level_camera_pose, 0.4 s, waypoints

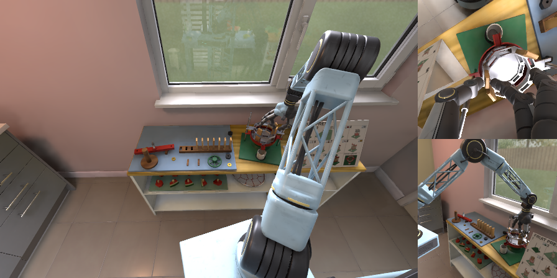R 426 715 784, -6 100 2, -86 -7 50, 13, tips 0 -20 176, 30 97 175, 0 16 178, -30 101 174. Camera 918, 0 72 69, 100 0 0
R607679446494600502414493550013t500500500i500500500m500500500r500500500

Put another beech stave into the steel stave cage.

R606665446494600502414493550020t500497500i500526483m500504500r500522484
